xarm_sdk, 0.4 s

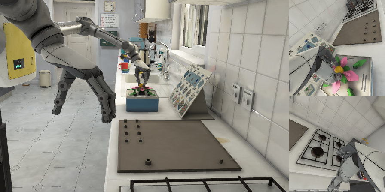R 547 -525 303, 0 0 -100, 98 -18 0, 104, tips 9 -10 133, 25 112 135, 6 113 135, -11 113 131. L 591 493 151, 0 -3 -100, -81 59 -2, 11, tips 16 -32 133, 19 -70 135, 7 -49 68, -11 -47 60. Base. Camera 712 -1043 479, -6 97 -25, 100 7 3
right.set_servo_cartesian([546.5, -525.2, 302.7, 179.9, 0.0, 79.8])
right.set_gripper_position(850)
right.move_thumb(8.8, -10.0, 133.1)
right.move_index(24.9, 112.3, 134.9)
right.move_middle(6.5, 112.7, 135.3)
right.move_ring(-11.4, 113.1, 131.3)
left.set_servo_cartesian([591.5, 492.9, 151.0, -179.0, -1.5, -126.1])
left.set_gripper_position(93)
left.move_thumb(15.5, -31.7, 133.4)
left.move_index(18.5, -70.0, 135.5)
left.move_middle(6.7, -48.5, 67.9)
left.move_ring(-10.7, -47.1, 60.1)
base.move(0.0, 0.0, 0.0)

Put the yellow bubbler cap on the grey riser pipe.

right.set_servo_cartesian([546.9, -525.1, 302.7, 179.8, 0.0, 79.8])
right.move_thumb(8.8, -9.9, 133.1)
right.move_index(24.9, 112.2, 134.9)
right.move_middle(6.5, 112.7, 135.4)
left.set_servo_cartesian([592.6, 493.3, 147.6, -178.5, -1.2, -126.0])
left.set_gripper_position(0)
left.move_thumb(23.5, -61.6, 121.5)
left.move_index(22.1, -38.7, 122.1)
left.move_middle(6.7, -48.3, 67.9)
left.move_ring(-10.6, -47.2, 60.1)
base.move(-0.2, 0.0, 0.0)
